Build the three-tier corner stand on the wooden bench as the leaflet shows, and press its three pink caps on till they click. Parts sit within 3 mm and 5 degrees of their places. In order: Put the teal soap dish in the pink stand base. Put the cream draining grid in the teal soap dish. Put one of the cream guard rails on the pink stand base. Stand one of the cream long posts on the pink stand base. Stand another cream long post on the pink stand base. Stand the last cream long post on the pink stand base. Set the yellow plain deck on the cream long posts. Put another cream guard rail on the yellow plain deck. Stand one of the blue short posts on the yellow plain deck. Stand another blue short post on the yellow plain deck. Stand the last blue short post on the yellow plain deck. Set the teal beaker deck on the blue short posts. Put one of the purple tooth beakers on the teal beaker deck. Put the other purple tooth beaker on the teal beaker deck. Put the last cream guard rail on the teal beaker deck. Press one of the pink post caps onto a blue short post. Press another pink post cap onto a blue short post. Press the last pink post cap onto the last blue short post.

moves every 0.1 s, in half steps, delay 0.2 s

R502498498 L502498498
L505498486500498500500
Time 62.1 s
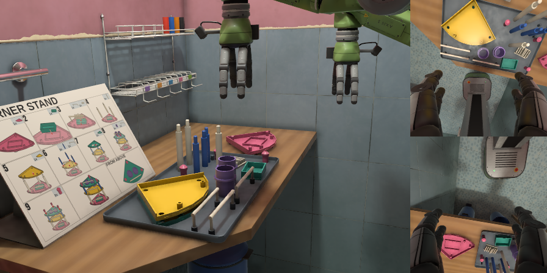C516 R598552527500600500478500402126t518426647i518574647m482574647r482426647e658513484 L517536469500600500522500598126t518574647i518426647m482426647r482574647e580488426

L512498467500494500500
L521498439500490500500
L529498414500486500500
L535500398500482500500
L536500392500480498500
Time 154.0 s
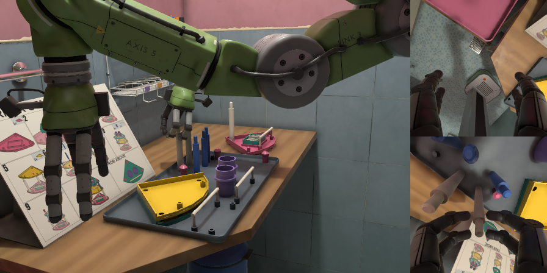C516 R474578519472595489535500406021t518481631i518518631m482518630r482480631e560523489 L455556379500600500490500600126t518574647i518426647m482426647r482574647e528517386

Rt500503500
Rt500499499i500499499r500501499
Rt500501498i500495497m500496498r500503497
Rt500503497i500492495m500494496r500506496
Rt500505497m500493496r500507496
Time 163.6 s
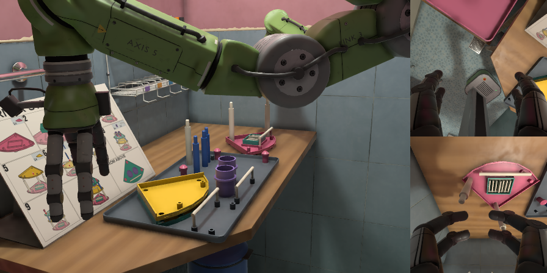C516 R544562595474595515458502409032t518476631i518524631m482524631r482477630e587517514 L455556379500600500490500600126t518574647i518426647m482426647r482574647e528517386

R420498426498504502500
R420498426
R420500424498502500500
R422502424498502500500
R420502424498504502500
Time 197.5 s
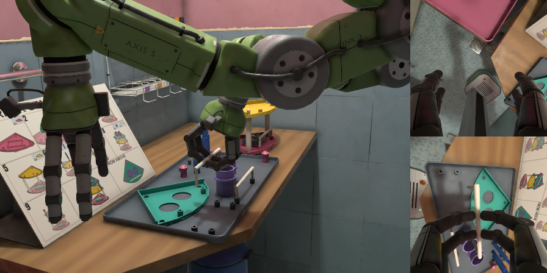C516 R499573456462591516417459537005t518489630i518510630m482510630r482490630e597524461 L455556379500600500490500600126t518574647i518426647m482426647r482574647e527518386

R524460603
R524464605502502500500
R524464605
R526464605502502500500
R524466605
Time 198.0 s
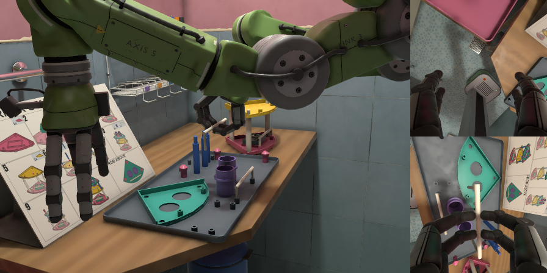C516 R504562482462591516417459538006t518489630i518510631m482510630r482489630e602521464 L455556379500600500490500600126t518574647i518426647m482426647r482574647e527518386

R526466607502504500500
R528468607
R532470604
R534474604
R538478602
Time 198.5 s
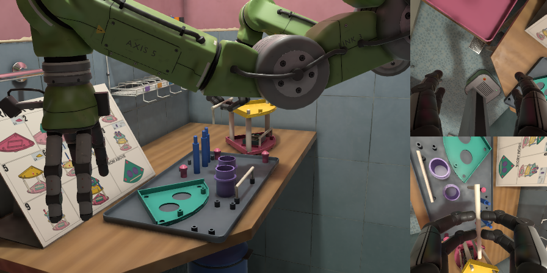C516 R510553510462591517418459539006t518489630i518510631m482510630r482489630e600519467 L455556379500600500490500600126t518574647i518426647m482426647r482574647e527518386

R544480602502502500500
R549486599
R555490599502504500500
R561498595
R567506591
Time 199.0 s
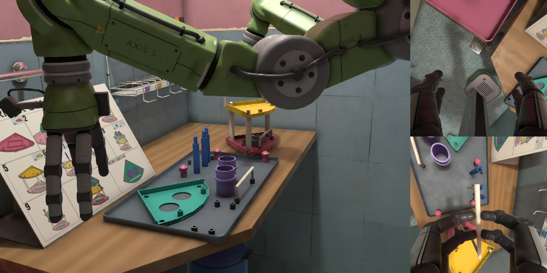C516 R520548536463591517418459539006t518489630i518510631m482510630r482489630e595516475 L455556379500600500490500600126t518574647i518426647m482426647r482574647e527518386

R571514586500502500500
R574516580
R570518572502502500500
R564518565502502500500
R551518553
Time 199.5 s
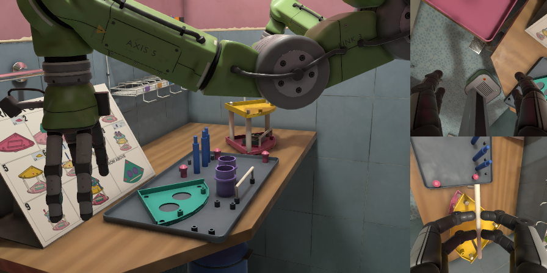C516 R536550560462591517419459541006t518489630i518510631m482510630r482489630e595516484 L455556379500600500490500600126t518574647i518426647m482426647r482574647e528518386

R540520540502502500500
R525522523
R511520509
R504514500
hold
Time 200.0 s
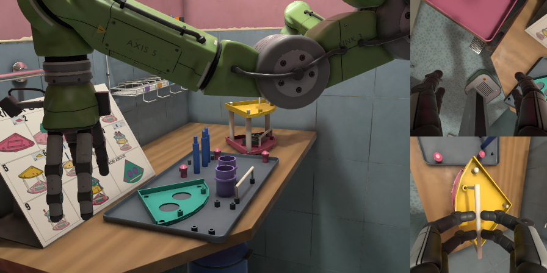C516 R548556573462591518419458542006t518489630i518510631m482510630r482489630e597517491 L455556379500600500490500600126t518574647i518426647m482426647r482574647e528518386

hold
R500498498
hold
hold
hold
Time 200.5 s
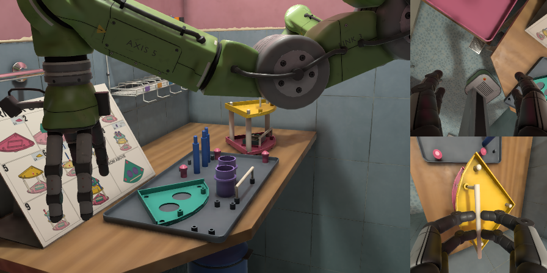C516 R549557573463591519419458542006t518489630i518510631m482510630r482489630e597518490 L455556379500600500490500600126t518574647i518426647m482426647r482574647e528518386

R500498498
hold
hold
R502500498
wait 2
R504504498500498502500
R504506498
R504506498
R502504498
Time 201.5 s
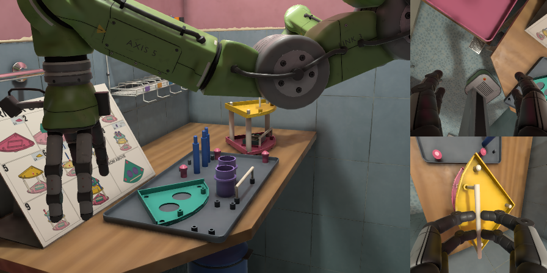C516 R548558573463591519419458541006t518489630i518510631m482510630r482489630e597518490 L455556379500600500490500600126t518574647i518426647m482426647r482574647e528518386

R500506498
R500506498
R502504500
R502502500
hold
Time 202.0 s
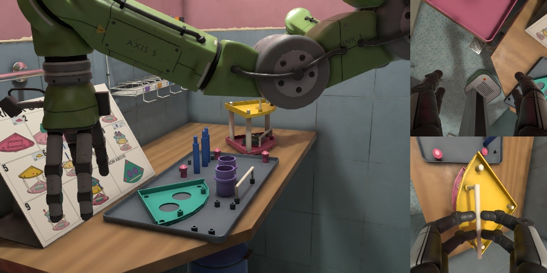C516 R549560573462591518419458541006t518489630i518510631m482510630r482489630e598519490 L455556379500600500490500600126t518574647i518426647m482426647r482574647e528518386

R502500498
hold
hold
R500502498
R500506498
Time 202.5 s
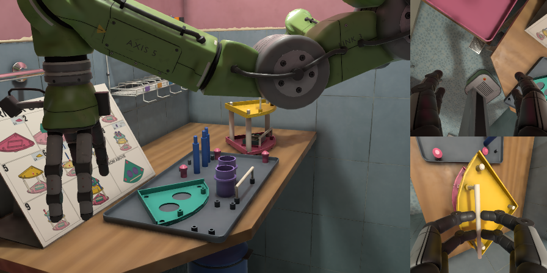C516 R549560573462591518419458541006t518489630i518510631m482510630r482489630e598519490 L455556379500600500490500600126t518574647i518426647m482426647r482574647e528518386

R502508498
R502508498
R502506500
hold
R502500500
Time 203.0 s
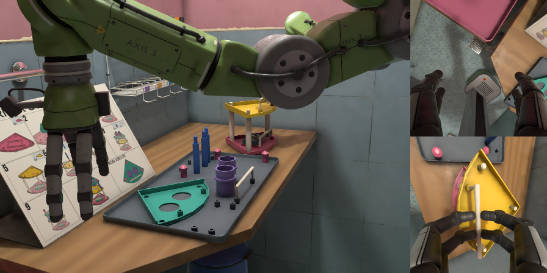C516 R549562573462591518419458541006t518489630i518510631m482510630r482489630e598520490 L455556379500600500490500600126t518574647i518426647m482426647r482574647e528518386

R502500498
hold
hold
Ri500498499m500499500r500501500
Rt500500499i500499500
Rt500499500i500501500m500501500r500499500
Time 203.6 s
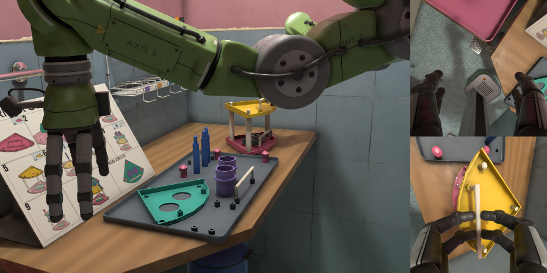C516 R549563573462591518419458541006t518489630i518510631m482510630r482489630e598520490 L455556379500600500490500600126t518574647i518426647m482426647r482574647e528518386

Rt500498500i500502500m500501500
Rt500498500i500503500m500502500r500498500
Rt500497500i500503500m500503500r500497500
Rt500494500i500506500m500506500r500494500
Rt500489502i500511500m500511500r500489500
Rt500491501m500510500
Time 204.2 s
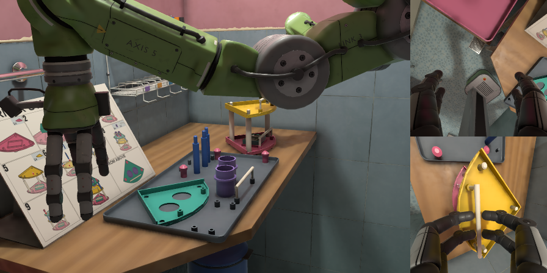C516 R549563573462591518419458541012t518486630i518513631m482513631r482487631e598520490 L455556379500600500490500600126t518574647i518426647m482426647r482574647e528518386

hold
hold
Rt500500499
hold
hold
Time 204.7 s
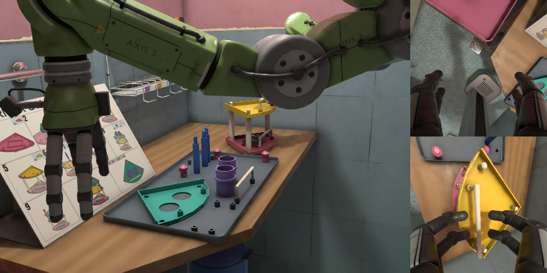C516 R549563573462591518419458541032t518476631i518524631m482523631r482477631e598520490 L455556379500600500490500600126t518574647i518426647m482426647r482574647e528518386

R502496498
R500482498
R498468498500498500500
R487452491502492496500
R473446483502486492500e483480513
R454446472503478486500e473482513
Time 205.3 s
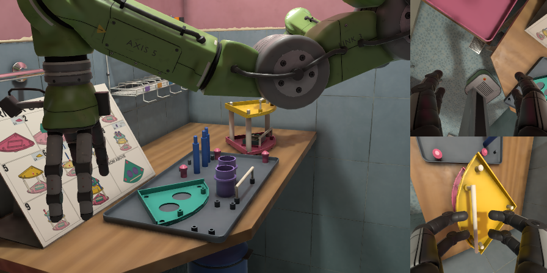C516 R548558572462591518419458540032t518476630i518524631m482524631r482476631e597519490 L455556379500600500490500600126t518574647i518426647m482426647r482574647e528518386

R438456465505472482500e465482514
R430472462505468482500e460484510
R428490460507468482500
R430506460509468481500
R432520458509468481500
